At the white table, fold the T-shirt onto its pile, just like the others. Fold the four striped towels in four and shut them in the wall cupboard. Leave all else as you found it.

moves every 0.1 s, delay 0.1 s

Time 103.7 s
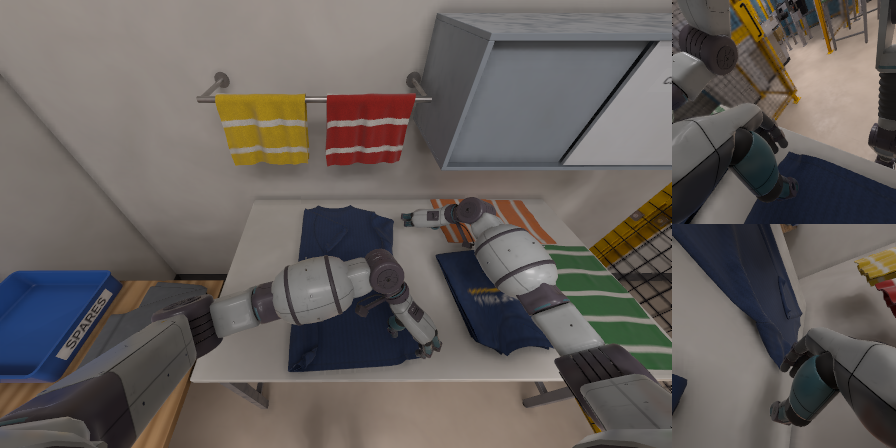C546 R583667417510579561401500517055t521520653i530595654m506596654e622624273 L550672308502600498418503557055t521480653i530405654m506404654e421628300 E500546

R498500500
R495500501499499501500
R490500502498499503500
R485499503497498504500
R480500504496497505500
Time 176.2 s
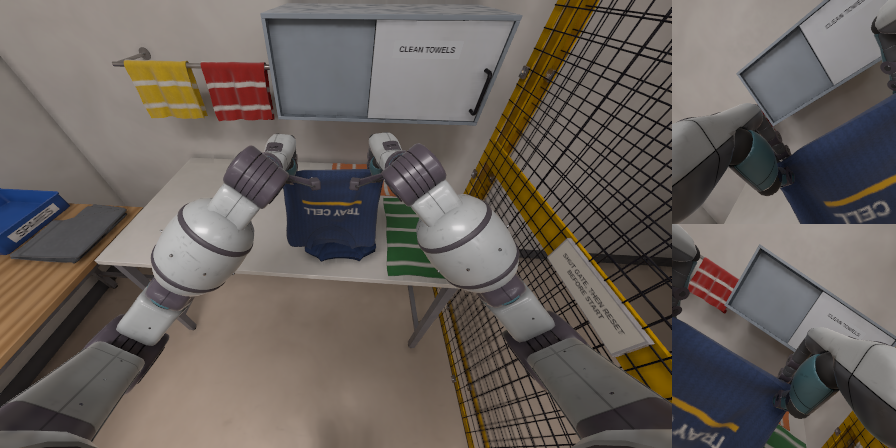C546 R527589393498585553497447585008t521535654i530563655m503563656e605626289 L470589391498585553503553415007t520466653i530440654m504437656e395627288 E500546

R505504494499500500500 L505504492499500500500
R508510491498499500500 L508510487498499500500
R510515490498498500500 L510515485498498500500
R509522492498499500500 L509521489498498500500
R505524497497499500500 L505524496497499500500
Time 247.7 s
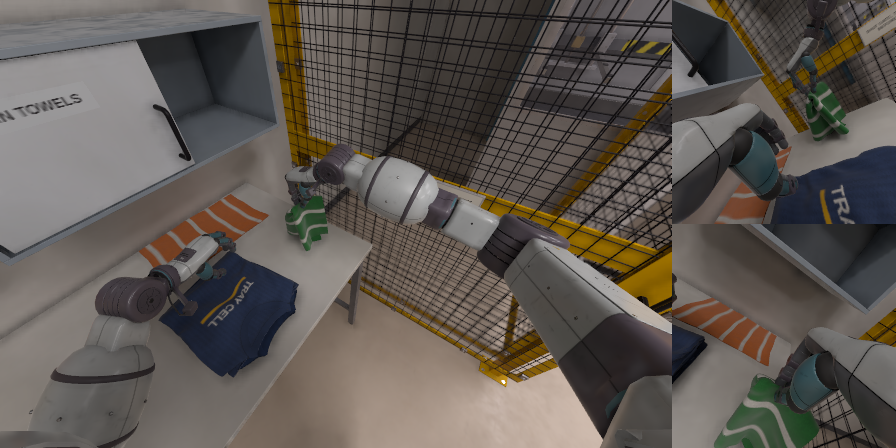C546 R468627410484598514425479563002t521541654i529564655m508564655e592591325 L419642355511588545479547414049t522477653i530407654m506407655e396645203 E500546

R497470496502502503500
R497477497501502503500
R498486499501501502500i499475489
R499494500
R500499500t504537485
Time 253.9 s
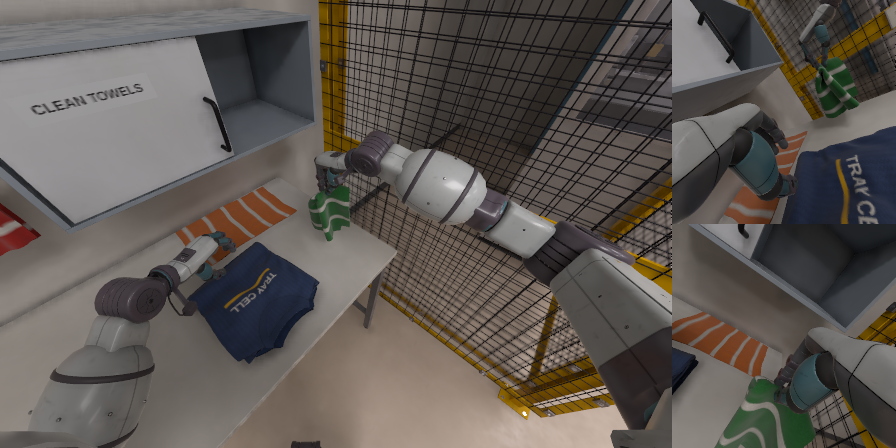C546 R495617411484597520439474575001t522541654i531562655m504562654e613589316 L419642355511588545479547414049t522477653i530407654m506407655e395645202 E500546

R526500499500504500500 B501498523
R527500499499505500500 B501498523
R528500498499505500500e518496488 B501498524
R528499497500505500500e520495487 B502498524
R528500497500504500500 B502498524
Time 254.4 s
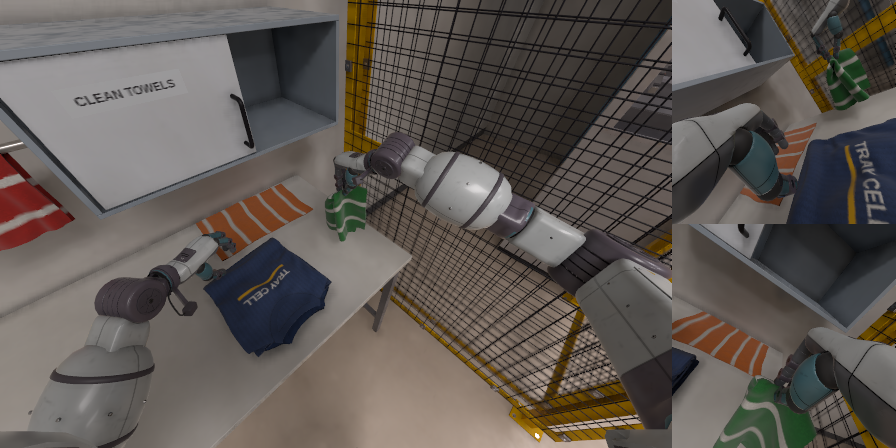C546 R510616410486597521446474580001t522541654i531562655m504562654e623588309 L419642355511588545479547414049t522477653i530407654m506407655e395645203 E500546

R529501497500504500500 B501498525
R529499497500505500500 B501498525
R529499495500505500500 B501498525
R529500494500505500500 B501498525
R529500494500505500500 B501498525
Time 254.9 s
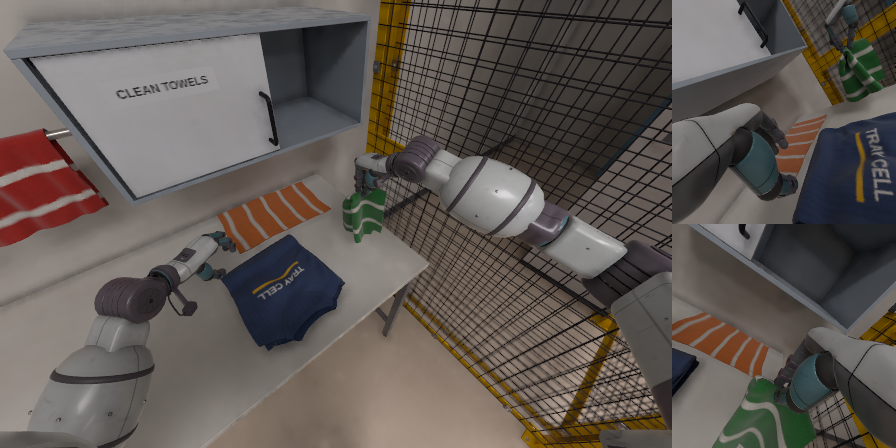C546 R525616408487597523452474584001t522541654i531562655m504562654e632587302 L419642355511588545479547414049t522477653i530407654m506407655e396645201 E500546

R528500494500505500500 B502498524
R528501494500505500500e517493484 B502498524
R528500494499505500500 B501498524
R526499492499504500500 B501498524
R526500491500504499500 B501498523
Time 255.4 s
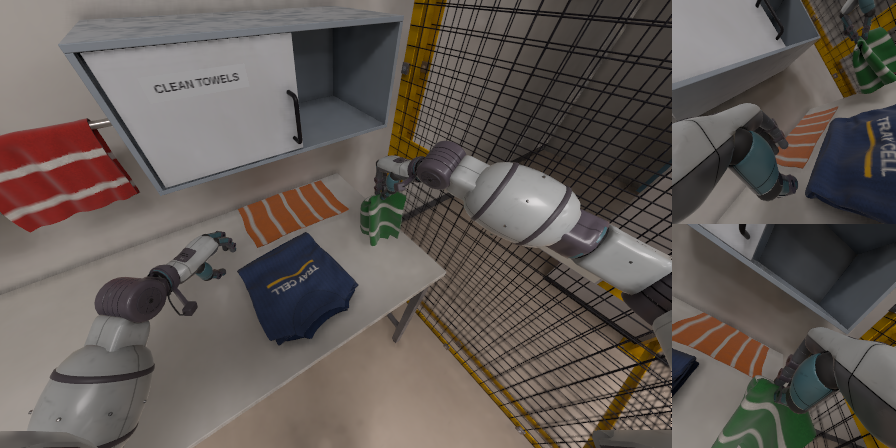C546 R540616405489597523460474588001t522541654i531562655m504562654e642584292 L419642355511588545479547414049t522477653i530407654m506407655e396645201 E500546

R526500492500504499500 B501499523
R524500493500504500500 B501499522
R523500493500504500500 B501498521
R522500492500504500500 B501498520
R522499491500504500500 B501498519
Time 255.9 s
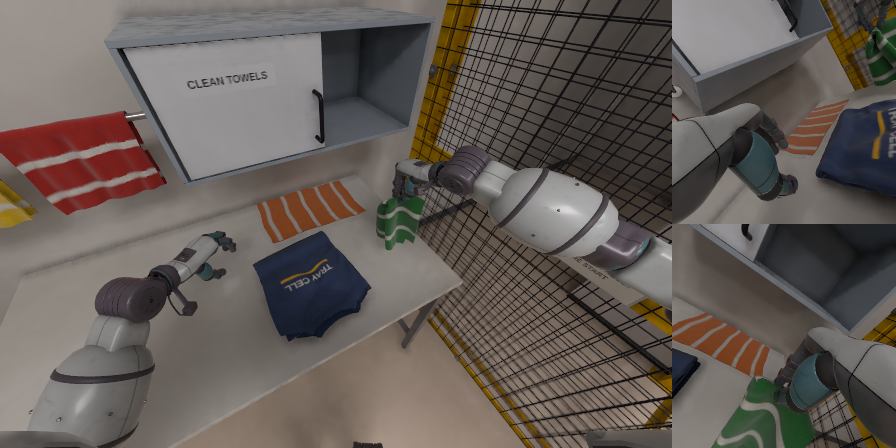C546 R553617400491597524467474591001t522541654i531562655m504562654e649581283 L419642355511588545479547414049t522477653i530407654m506407655e396645202 E500546

R521500492500504500500 B501499518
R519501492500503500500 B501499518
R517500493500503500500 B501499517
R516499493499503500500 B501498515
R515500493499503500500 B501498514
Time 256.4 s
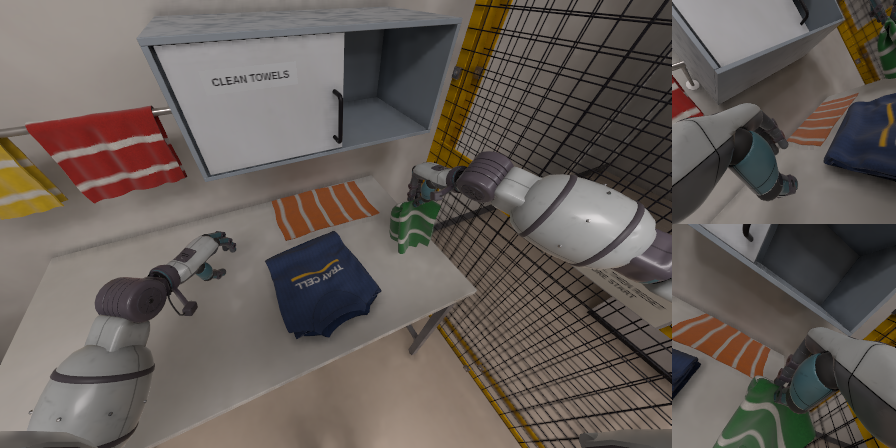C546 R564616396493597525473474593001t522541654i531562655m504562654e655578275 L419642355511588545479547414049t522477653i530407654m506407655e396645202 E500546

R514501493500503500500e508491490 B501499513
R513500494 B501499512
R510499495500502500500 B500499510
R509500496 B500500509
R508500496500501500500 B500500508
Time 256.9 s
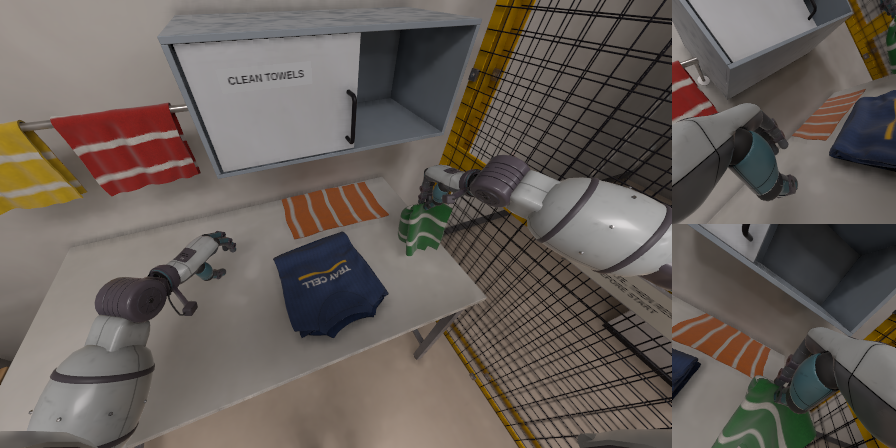C546 R570617393494597525477474594001t522541654i531562655m504562654e658574270 L419642355511588545479547414049t522477653i530407654m506407655e396645202 E500546

R506499497500501500500 B500499506
R505500497500501500500 B500499505
R504500498500501500500
R502500499 B501500502
hold
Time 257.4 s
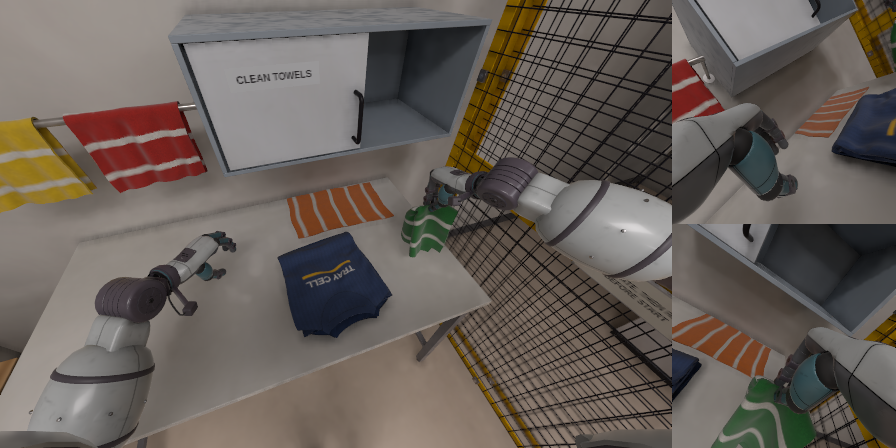C546 R573616392494597525479474594001t522541654i531562655m504562654e660573268 L419642355511588545479547414049t522477653i530407654m506407655e395645203 E500546

hold
hold
hold
hold
hold
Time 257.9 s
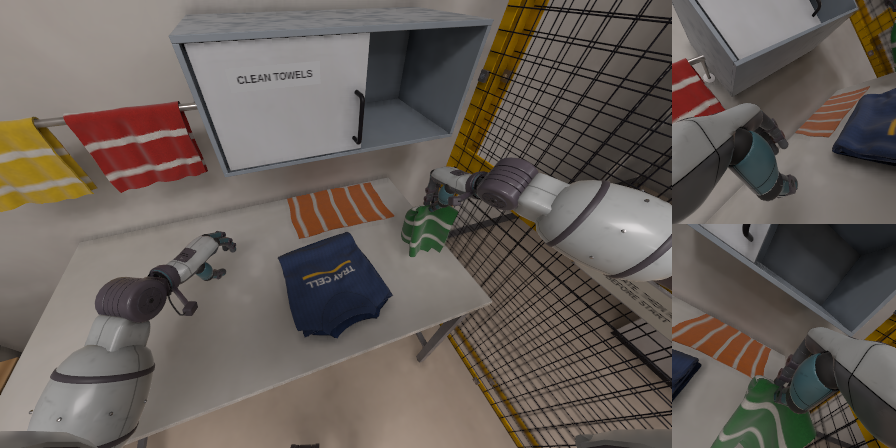C546 R573617391494597525478474594001t522541654i531562655m504562654e660573267 L419642355511588545479547414049t522477653i530407654m506407655e395645203 E500546

hold
hold
hold
hold
hold
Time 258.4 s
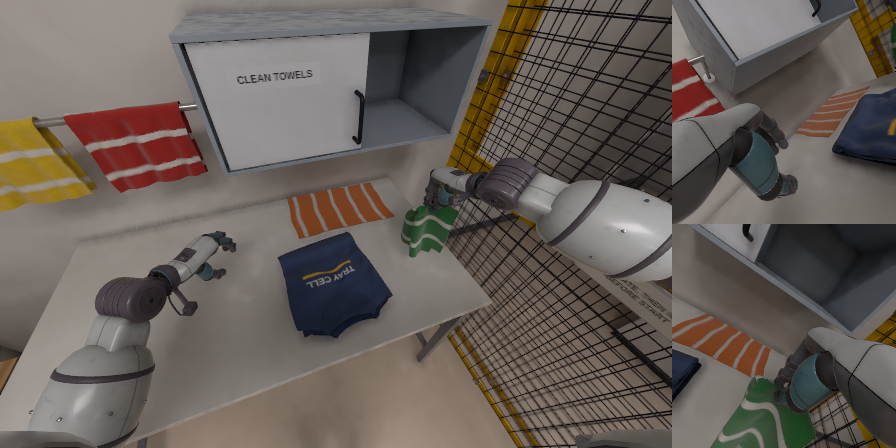C546 R573617391494597525478474594001t522541654i531562655m504562654e660573267 L419642355511588545479547414049t522477653i530407654m506407655e396645202 E500546

hold
hold
hold
hold
hold
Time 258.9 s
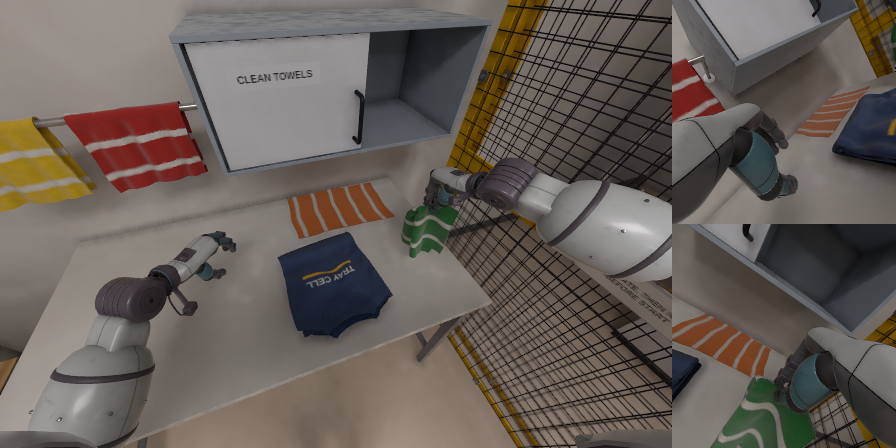C546 R573617391494597525478474594001t522541654i531562655m504562654e660573267 L419642355511588545479547414049t522477653i530407654m506407655e396645202 E500546

hold
hold
hold
hold
hold
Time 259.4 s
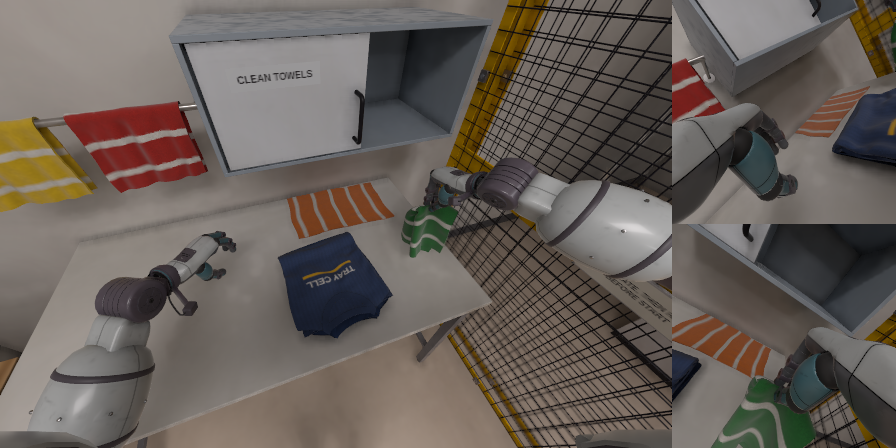C546 R573617391494597525478474594001t522541654i531562655m504562654e660573267 L419642355511588545479547414049t522477653i530407654m506407655e396645202 E500546

hold
hold
hold
hold
hold
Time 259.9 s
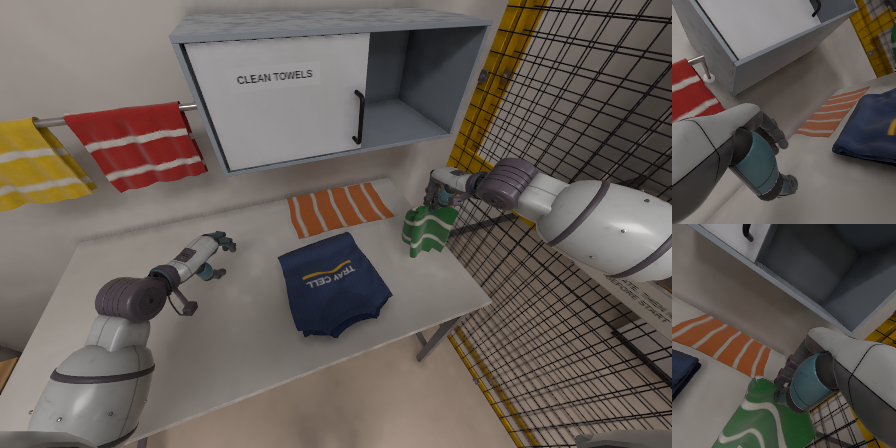C546 R573617391494597525478474594001t522541654i531562655m504562654e660573267 L419642355511588545479547414049t522477653i530407654m506407655e396645202 E500546

hold
hold
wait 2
Re497512498
Re494521496
Re493524496
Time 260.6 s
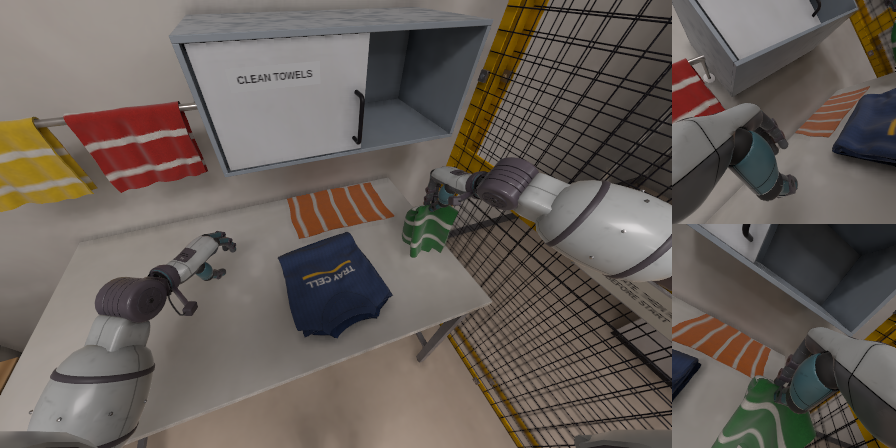C546 R573617391494597525478474594001t522541654i531562655m504562654e659578267 L419642355511588545479547414049t522477653i530407654m506407655e396645202 E500546

Re492524497
R499501500e490526497
Re489527497
Re487527497
Re486530497
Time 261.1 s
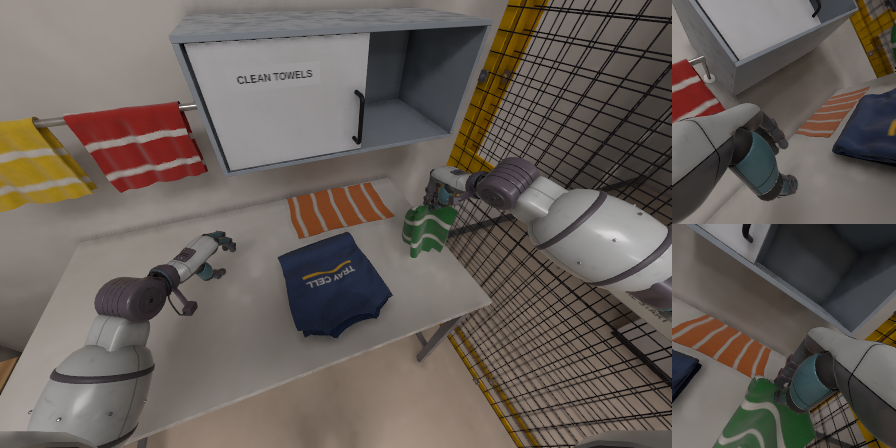C546 R573616391494597525478474594001t522541654i531562655m504562654e653592265 L419642355511588545479547414049t522477653i530407654m506407655e395645202 E500546

Re484530497
R499501500e482531498
Re483526498
hold
R500500500
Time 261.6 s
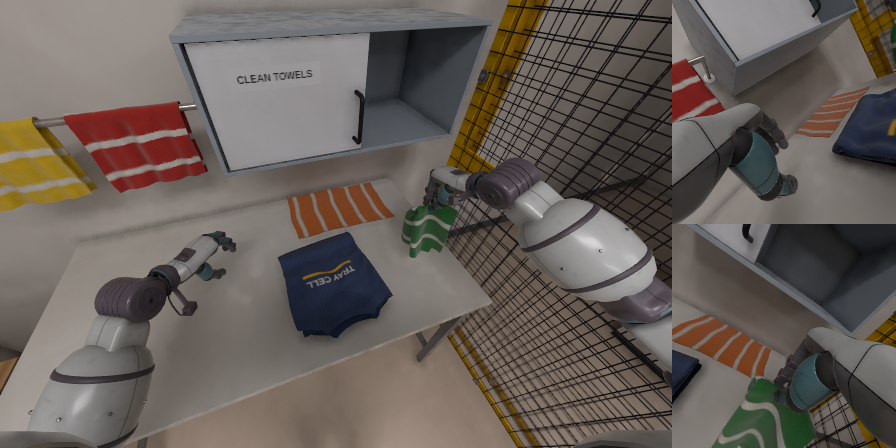C546 R573617392494597525478474594001t522541654i531562655m504562654e646605263 L419642355511588545479547414049t522477653i530407654m506407655e396645203 E500546

hold
hold
hold
hold
hold
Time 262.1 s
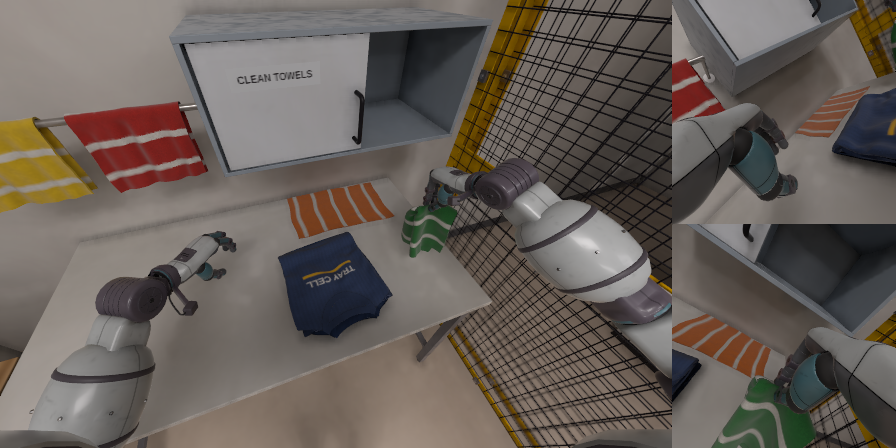C546 R573617392494597525479474594001t522541654i531562655m504562654e646605264 L419642355511588545479547414049t522477653i530407654m506407655e396645203 E500546

hold
hold
hold
hold
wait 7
R501493500501500500500
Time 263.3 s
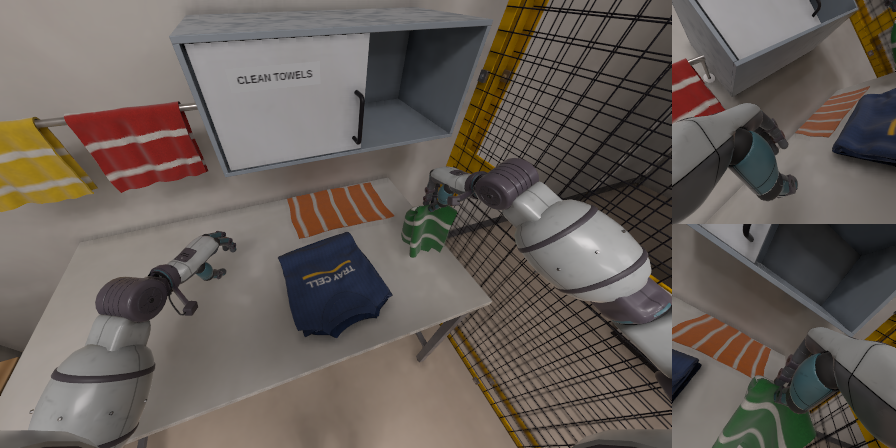C546 R573617392494597525479474594001t522541654i531562655m504562654e646605264 L419642355511588545479547414049t522477653i530407654m506407655e396645203 E500546

R501484500503500501500
R502471502505501501500
R503462504507502501500
R503456507508502502500
R503455509508501502500
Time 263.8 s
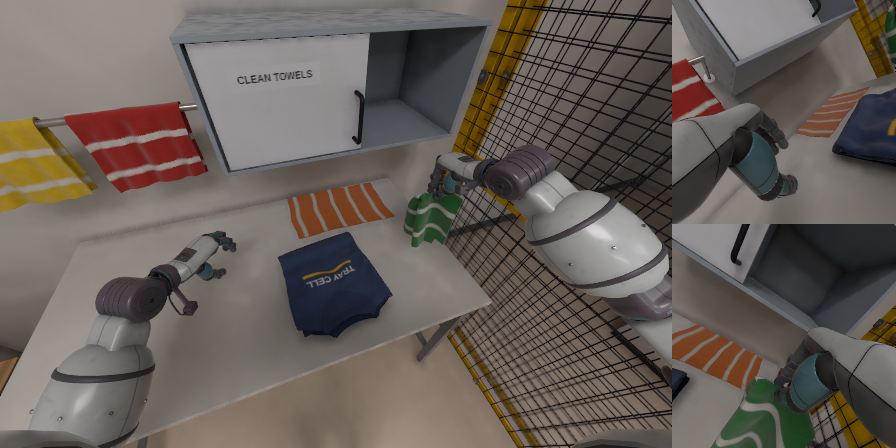C546 R574600394493593535481464592001t522541654i531562655m504562654e647602265 L419642355511588545479547414049t522477653i530407654m506407655e396645203 E500546

R503455511509501502500
R504454513510501502500
R504455516510500502500
R504457520511500502500
R502462524510500502500
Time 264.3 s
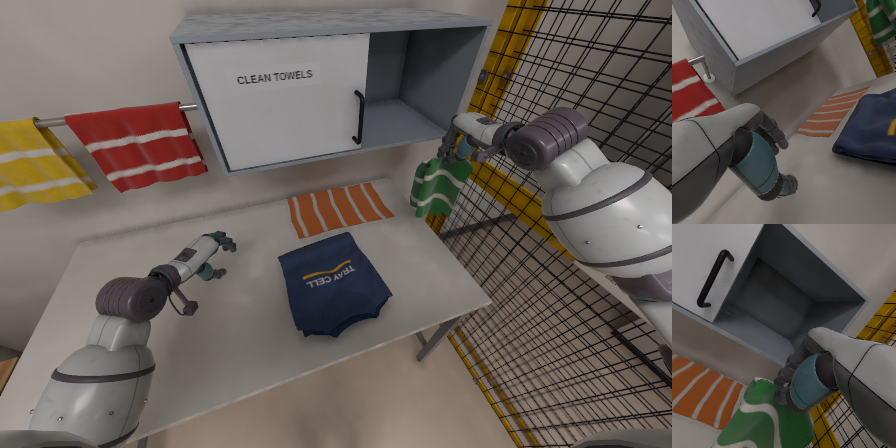C546 R576576402490586551483448584001t522541654i531562655m504563655e646599272 L419642355511588545479547414049t522477653i530407654m506407655e396645203 E500546

R499468527510500502500
R496474533509500501500
R494481535507500501500
R494487529505500501500
R495494520504501501500
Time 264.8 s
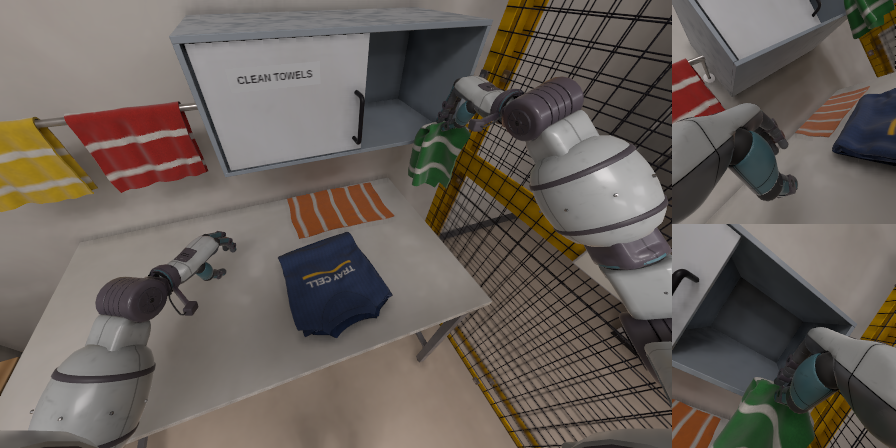C546 R574563419487578561484438577001t522542654i531562655m504563655e638599285 L419642355511589545479547414049t522477653i530407654m506407655e396645202 E500546

R498497509
R500499502502500500500
hold
hold
hold
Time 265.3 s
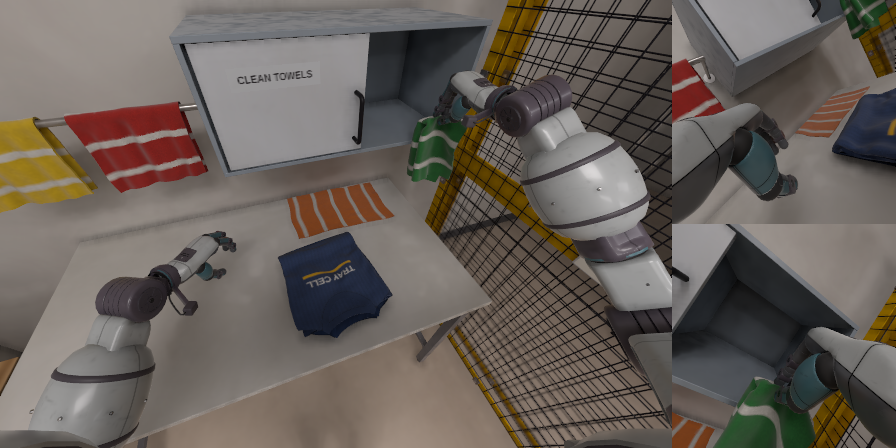C546 R574562422487577563485436575000t522542654i531562655m504563655e636600286 L419642355511588545479547414049t522477653i530407654m506407655e395645203 E500546

hold
hold
hold
hold
hold
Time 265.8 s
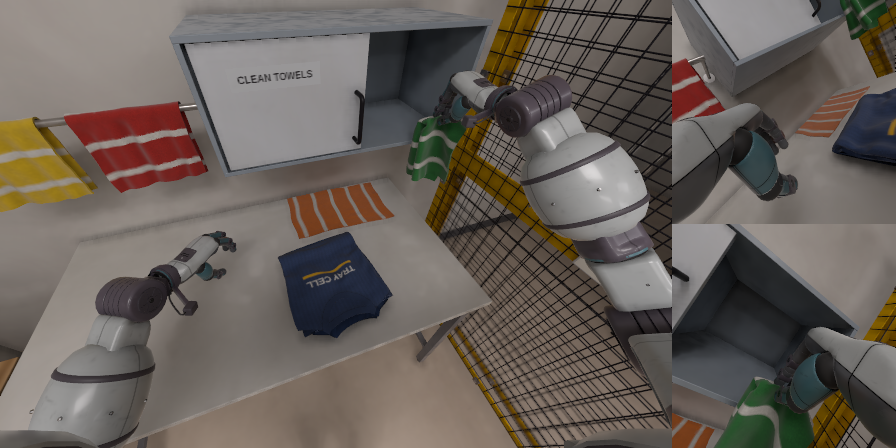C546 R574562422487577563485436575000t522542654i531562655m504563655e636600286 L419642355511588545479547414049t522477653i530407654m506407655e396645203 E500546

hold
hold
hold
hold
hold
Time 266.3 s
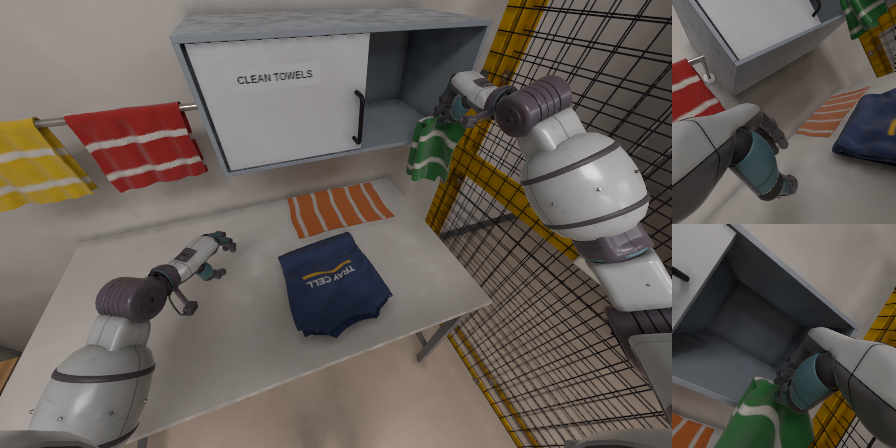C546 R574562422487577563485436575000t522542654i531562655m504563655e636600286 L419642355511588545479547414049t522477653i530407654m506407655e396645203 E500546

hold
hold
hold
hold
hold
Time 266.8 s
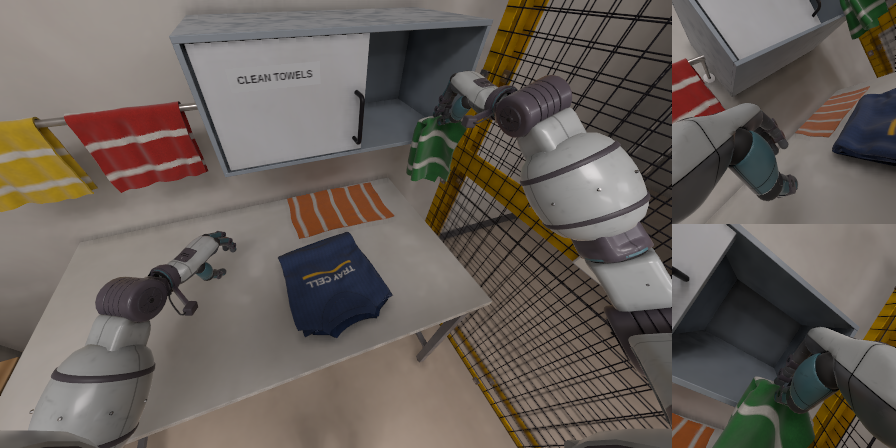C546 R574562422487577563485436575000t522542654i531562655m504563655e636600286 L419642355511588545479547414049t522477653i530407654m506407655e396645203 E500546

hold
hold
hold
hold
hold
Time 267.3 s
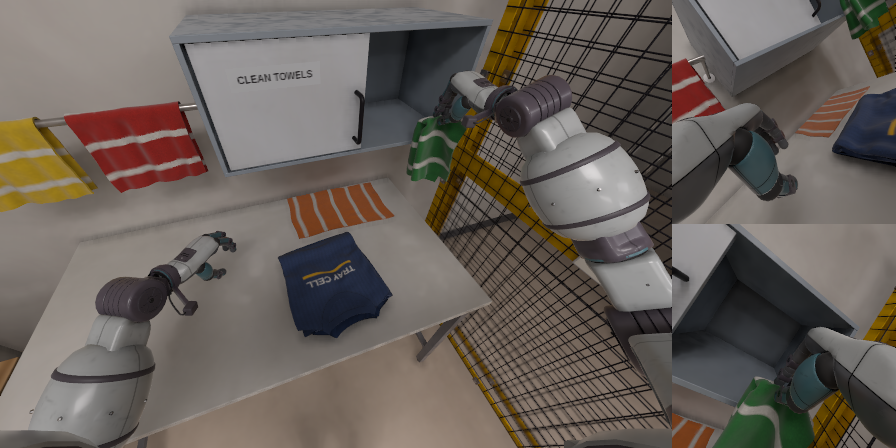C546 R574562422487577563485436575000t522542654i531562655m504563655e636600286 L419642355511588545479547414049t522477653i530407654m506407655e396645203 E500546

hold
hold
hold
hold
hold
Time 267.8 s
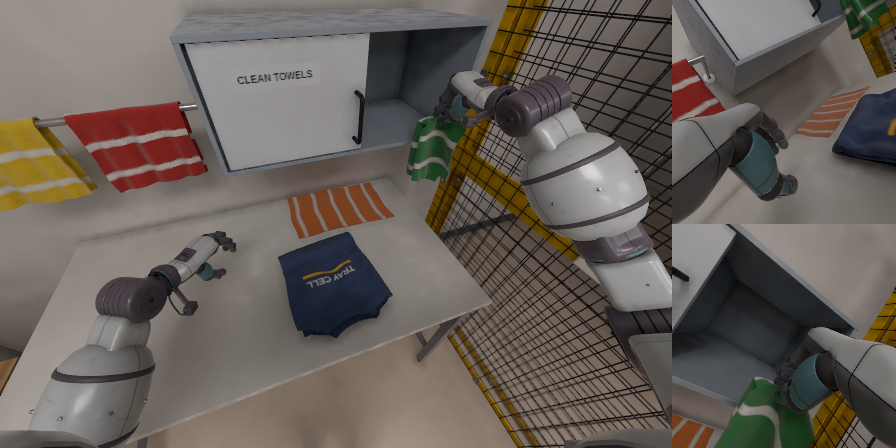C546 R574562422487577563485436575000t522542654i531562655m504563655e636600286 L419642355511588545479547414049t522477653i530407654m506407655e396645203 E500546

hold
hold
hold
hold
hold
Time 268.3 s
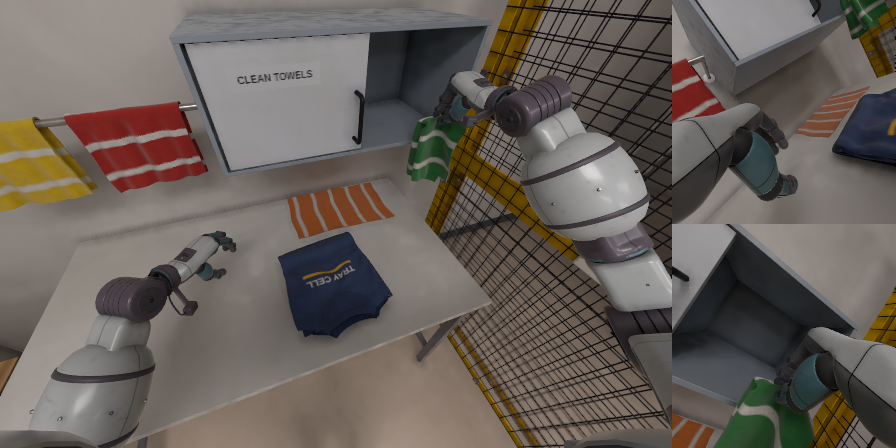C546 R574562422487577563485436575000t522542654i531562655m504563655e636600286 L419642355511588545479547414049t522477653i530407654m506407655e396645203 E500546

hold
hold
R499500504
R497500508
R494500516
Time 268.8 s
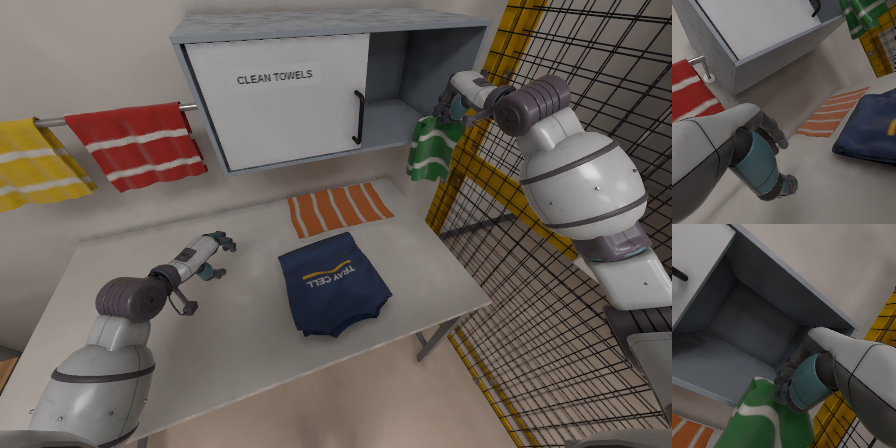C546 R573562423487577563485436575000t522542654i531562655m504563655e635600288 L419642355511588545479547414049t522477653i530407654m506407655e395645203 E500546

R493501522
R492502525
R491501526
R491501526
R492502526
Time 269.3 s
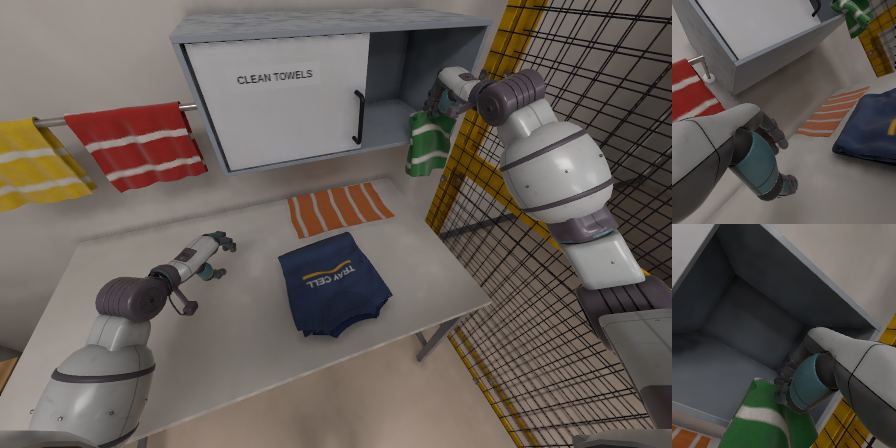C546 R569563436487577563485436575000t522542654i531562655m504563655e627599298 L419642355511588545479547414049t522477653i530407654m506407655e396645203 E500546

R492502526
R492503526500501499500
R492502526499501499500
R491503526499501499500
R491505526499501498500
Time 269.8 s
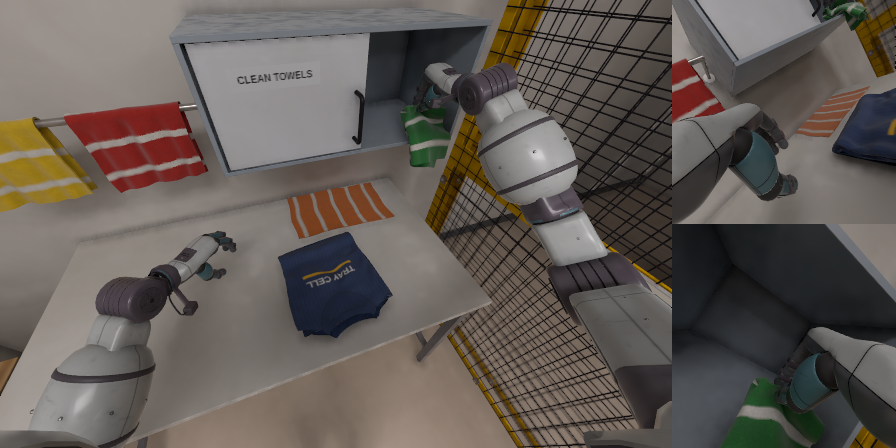C546 R565564451489578561485438577000t522542654i531562655m504563655e617596308 L419642355511588545479547414049t522477653i530407654m506407655e396645203 E500546

R492505526499501498500
R492505526498501498500
R492506526
R492506526499501499500
R492507526498502498500
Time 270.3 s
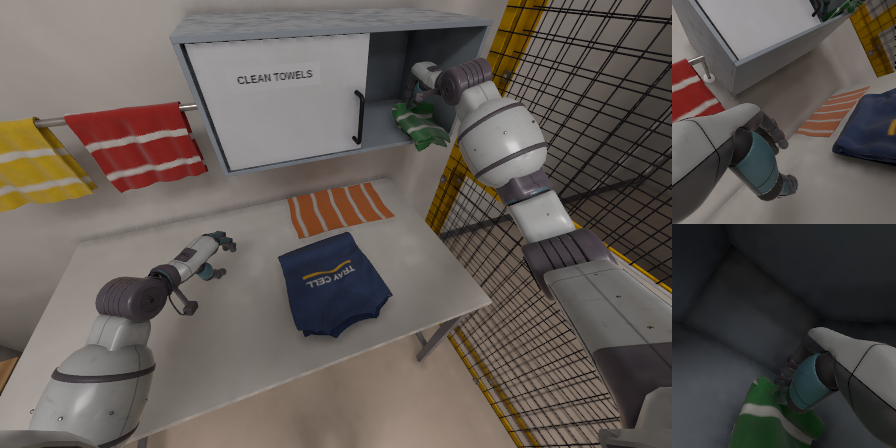C546 R560568465491581558484441579000t522542654i531562655m504563655e607591318 L419642355511589545479547414049t522477653i530407654m506407655e396645203 E500546

R492505526498502498500
R491505526498501498500
R491506525498501498500
R492506525498501498500
R492506526498501498500
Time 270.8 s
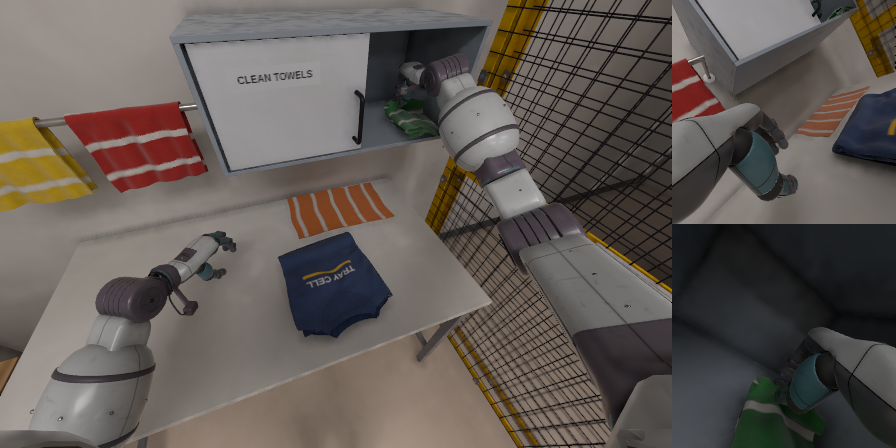C546 R556572480496584554483446583000t522541654i531562655m504563655e596583328 L419642355511589545479547414049t522477653i530407654m506407655e396645203 E500546

R492507526498501498500
R492507526498501498500
R492507526497501498500
R492506525497501498500
R493506523498501498500
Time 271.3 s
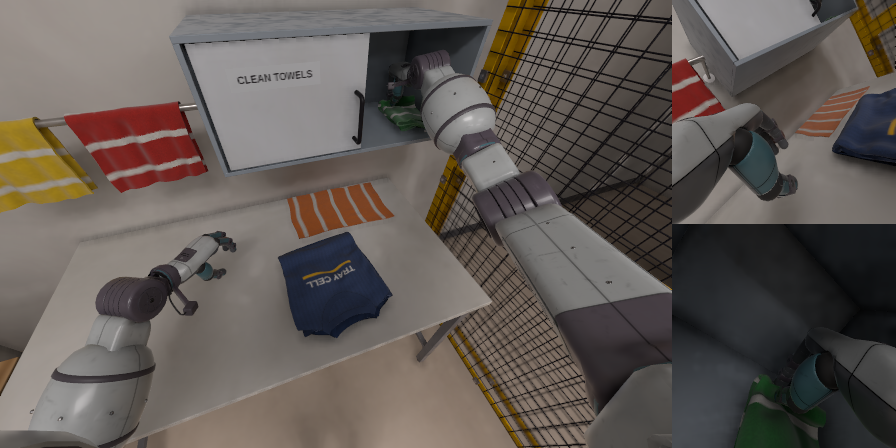C546 R552575493499587549483451586000t522541654i531562655m504563655e581571337 L419642355511588545479547414049t522477653i530407654m506407655e396645203 E500546

R495506517498501498500
R497505511
R499503505500501499500
hold
hold
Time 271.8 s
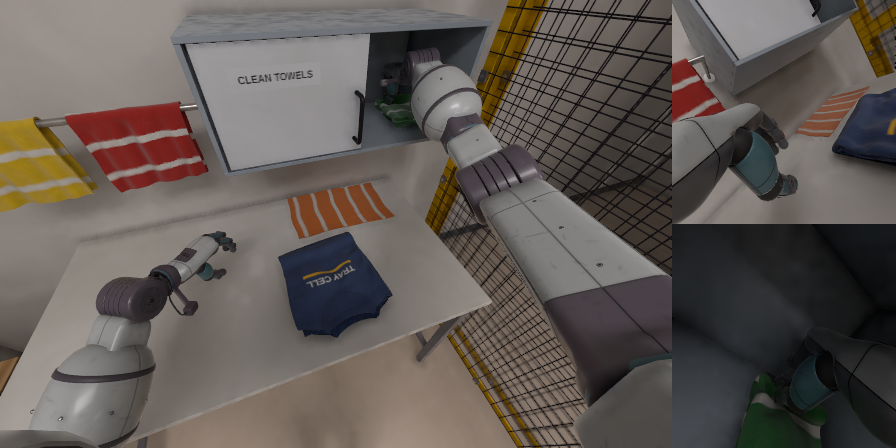C546 R550576498501588548483453587000t522541654i531562655m504563655e574564340 L419642355511588545479547414049t522477653i530407654m506407655e396645203 E500546

hold
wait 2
R501503501501500500500t503534487i498480491m502491495
R501502501502500501500t502517494i499499499m502503498
R501502501503500501500t500495499i500518501m501517500
R501500501505500501500t500485500i501518499m501522501
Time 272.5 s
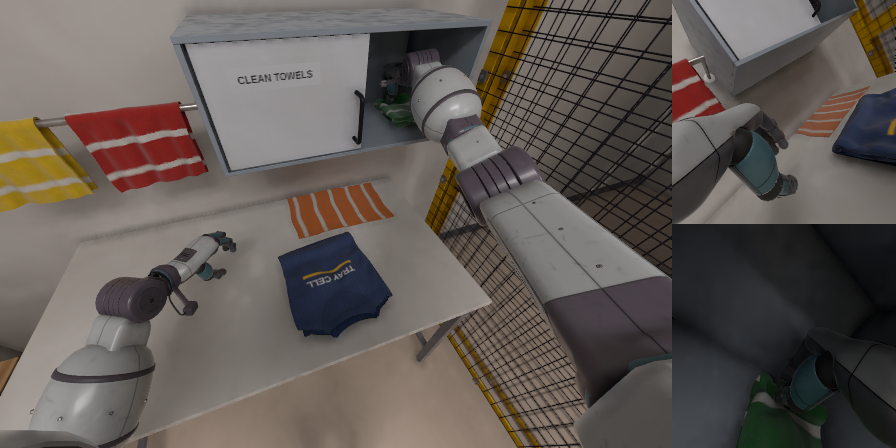C546 R550576498501587549483451586003t521543653i529566656m505567654e575566340 L419642355511588545479547414049t522477653i530407654m506407655e396645203 E500546

R500499500506500501500t500481500i500522498m501518499
R500499500506500502500t500483501i500514499m500512500e510512495
R500499500506500502500t500487500i500506500m500504500
R501500500506500501500t501490500
R500500500506500501500t501491501
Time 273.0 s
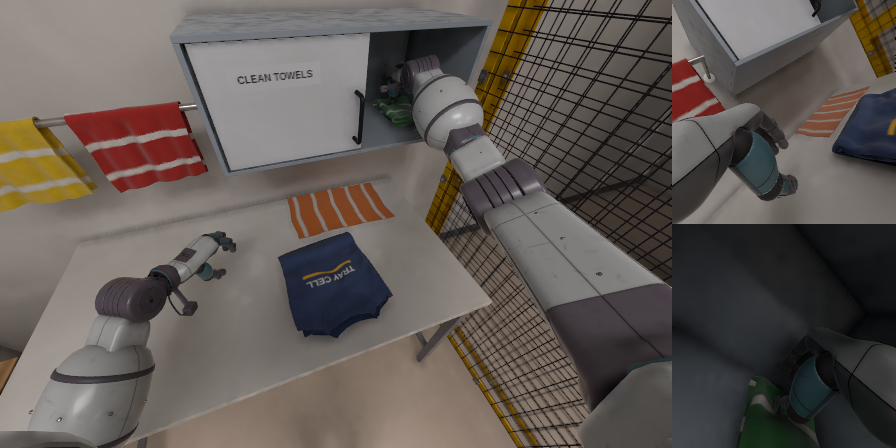C546 R550574498499581558484442580042t521527652i530589654m506589655e579571337 L419642355511588545479547414049t522477653i530407654m506407655e395645203 E500546

R500500501506500502500
R500499502506500502500t501495501
R499499503507500501500t501498501
R499500504507500501500t501500501
R499500505506500501500t501501501
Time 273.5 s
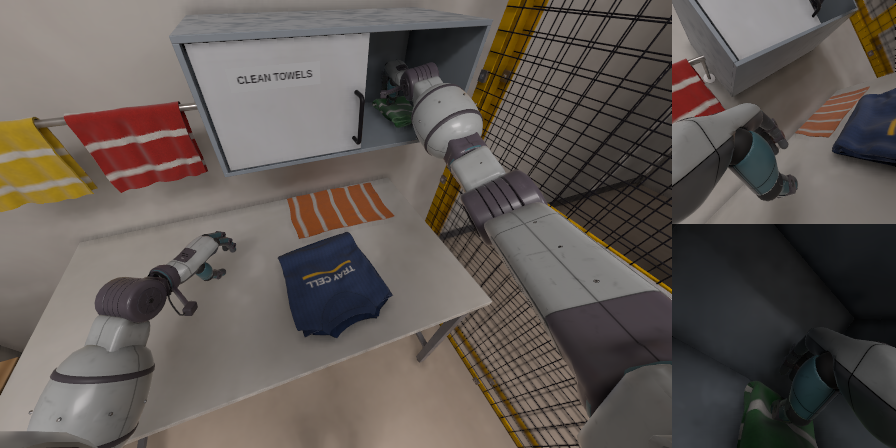C546 R549572500497574568485433572046t521523653i530589654m506589655e579576336 L419642355511588545479547414049t522477653i530407654m506407655e395645203 E500546

R499499504504500501500t501501501
R499499502503500501500t500502500
R500500501t500502500
Rt500502500
Rt500502500
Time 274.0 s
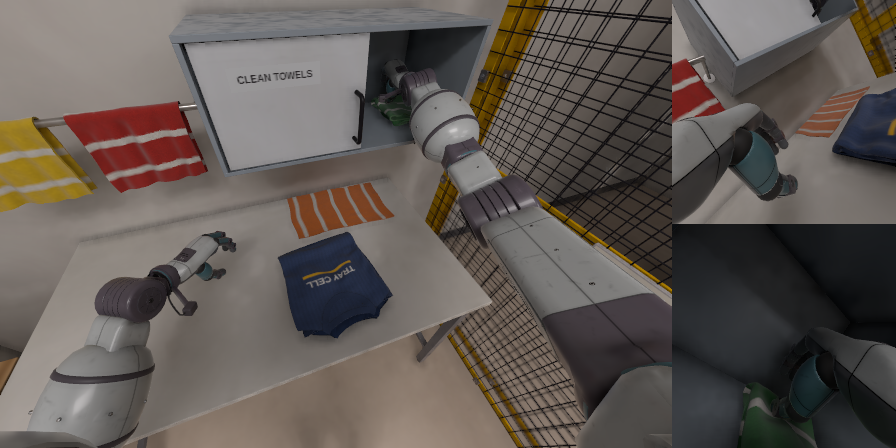C546 R549572501497570571486429569042t522526654i530589654m506589655e578576336 L419642355511588545479547414049t522477653i530407654m506407655e395645203 E500546

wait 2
Rt500501499
R500497499t500497499i500503500m500503500
R501489498499499501500t499494499i500505500m500505500
R503481492499498502500i500504500
R505475484499498502500t500498500
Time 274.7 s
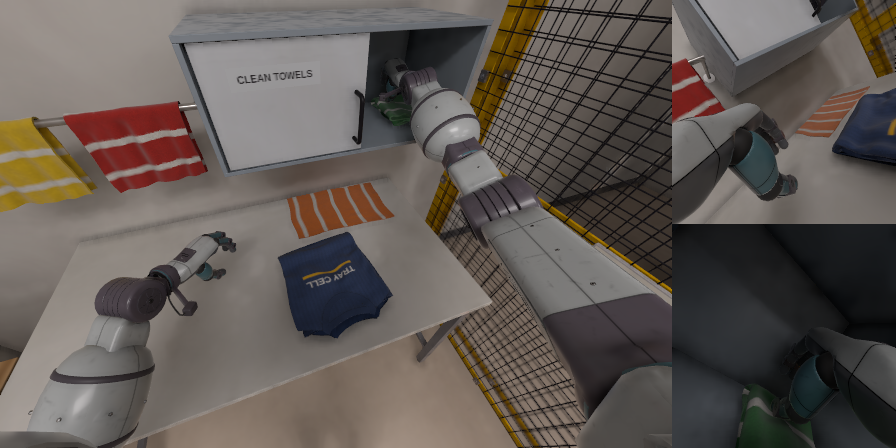C546 R549568500495571570486430570048t521523653i530592654m506592655e581575335 L419642355511588545479547414049t522477653i530407654m506407655e396645202 E500546

R508480474498497503500
R511485463498497503500
R515492455499497503500
R516496451499497503500
R516498450499497503500e542523470
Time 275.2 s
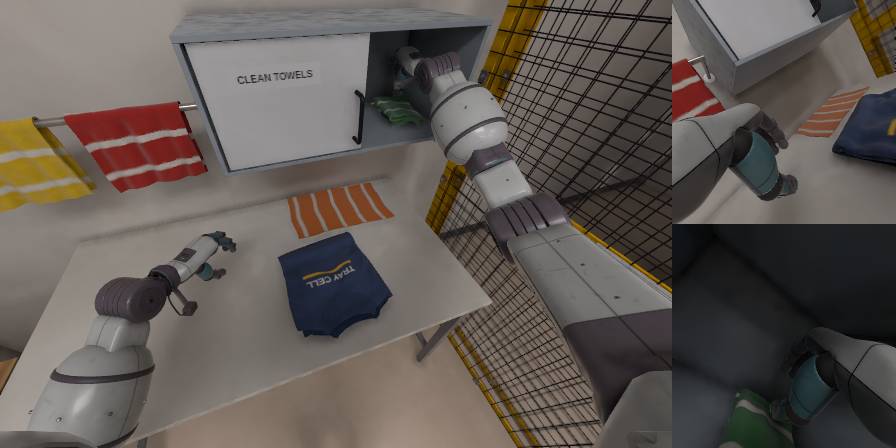C546 R554560482489572569486430570050t521523653i530593655m506593655e598587325 L419642355511588545479547414049t522477653i530407654m506407655e395645202 E500546

R514500451e539520469
R514502452
R514502451
R514503451
R514504452
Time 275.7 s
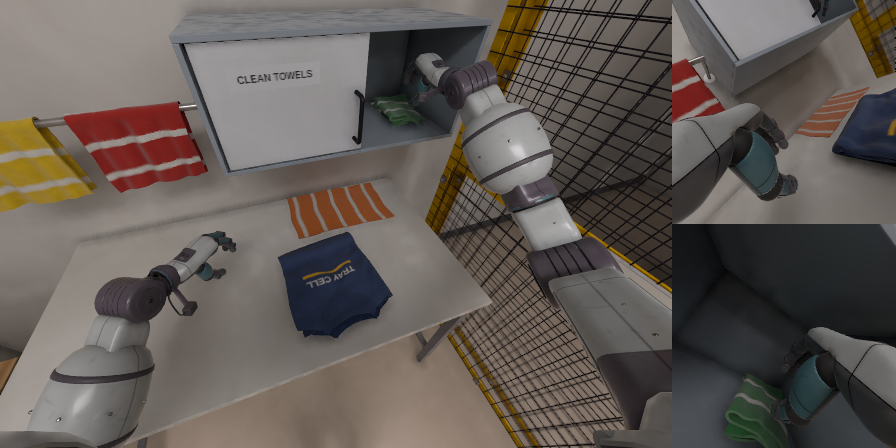C546 R563560452487571569486430570050t521523653i530593655m506594655e617598308 L419642355511588545479547414049t522477653i530407654m506407655e395645202 E500546

R513504453 L501500501
R512505454 L503500502500498500500
R510505456 L506501505500496500500
R509508458498499500500 L509501509500495500500
R507514459497498500500 L512501511500494501500
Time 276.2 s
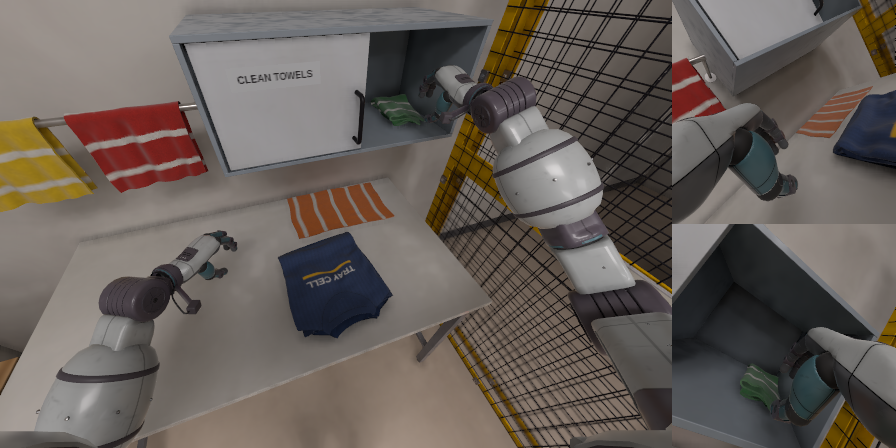C546 R568561430487571569486430570050t521523653i530593655m506594655e631603290 L421642357510588546482547413049t522477653i530407654m506407655e401648205 E500546

R506523459496498500500 L513501512500492501500
R503532460496497500500e523505460 L514502512500492500500
R499538464496497500500e519506461 L513501512500492500500
R495542471496497499500 L513501512500492501500e531510514
R491543481496497499500 L513502512500493501500e520506513
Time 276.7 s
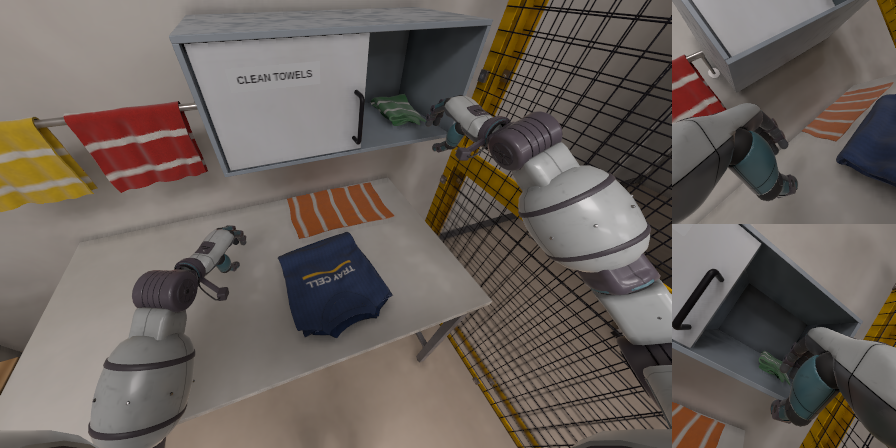C546 R569579408484576564482435573050t521523653i530593655m506594655e640608270 L428642364503588547496547412049t522477653i530407654m506407655e419655213 E500546

R488543488495498499500 L513502513500493501500e512504512
R486544491495498499500 L512501513500492500500e509503512
R486547491496498499500 L513501512500492500500e508502513
R485548491496498499500 L514501511500493501500e507502513
R485547492496498499500 L514501512500493501500e507502514
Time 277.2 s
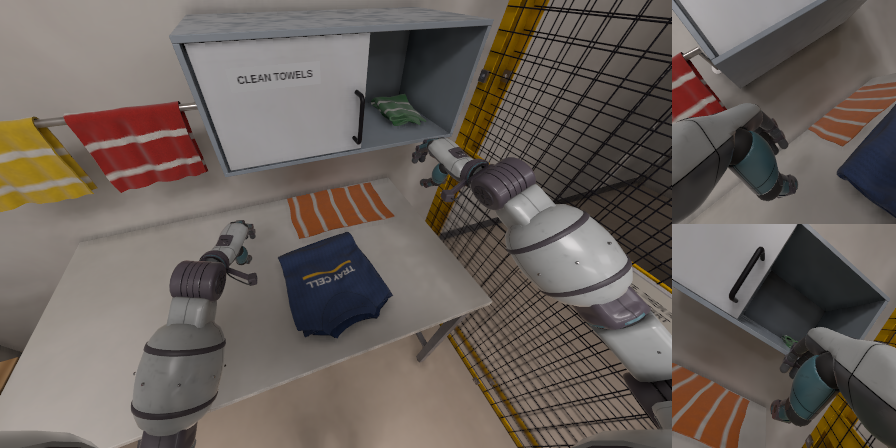C546 R563601402484580558478440577050t521523653i530593655m506593655e638615262 L434643370497589546507546412049t522477653i530407654m506407655e424657220 E500546

R485546494496498499500 L513501513500492500500e507502515
R485543498496498499500 L513501513500492500500e506501515
R483541503496498499500 L513501512501493500500e504501515
R481539510496498498500 L513501512501493500500e503501516
R479539518496498498500 L512503512500493501500e503500518
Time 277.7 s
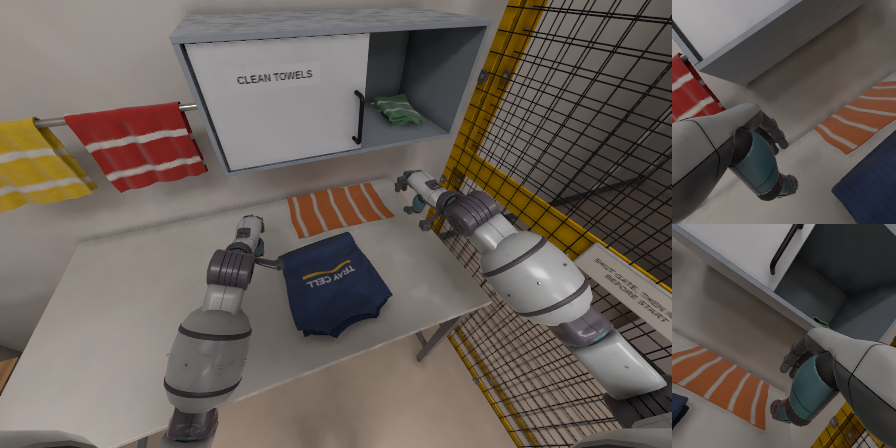C546 R554625401483584551474446580050t521523653i530593655m506593655e631623261 L441644376490588546519547414049t522477653i530407654m506407655e427658228 E500546

R478534525496498499500 L512500513500493501500e502499519
R478535528496498499500 L512501512500493500500e500498519
R481530525497498499500 L511502510500494500500e497498517
R486519518498499499500 L508500507500496500500e495498513
R493509510 L504500503e495498508
